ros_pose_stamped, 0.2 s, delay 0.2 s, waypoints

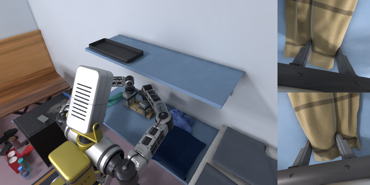R 511 31 16, 0 0 -100, 100 -1 0, 54. L 509 184 16, 0 0 -100, -100 1 0, 54. Base. Camera -152 -477 873, 59 51 -63, 64 -76 -3
right_pose: {position: {x: 0.5106, y: 0.0312, z: 0.0156}, orientation: {x: 0.710, y: 0.704, z: -0.001, w: 0.000}}
right_gripper: {position: 0.0541}
left_pose: {position: {x: 0.5093, y: 0.1843, z: 0.0160}, orientation: {x: -0.702, y: 0.712, z: 0.002, w: 0.001}}
left_gripper: {position: 0.0540}
base: {forward: 0.0000, left: 0.0000, turn_left: 0.000}

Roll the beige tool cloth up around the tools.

right_pose: {position: {x: 0.5106, y: 0.0316, z: 0.0157}, orientation: {x: 0.710, y: 0.704, z: -0.002, w: 0.000}}
right_gripper: {position: 0.0482}
left_pose: {position: {x: 0.5093, y: 0.1841, z: 0.0162}, orientation: {x: -0.702, y: 0.712, z: 0.002, w: 0.000}}
left_gripper: {position: 0.0500}
base: {forward: 0.0002, left: 0.0001, turn_left: 0.000}
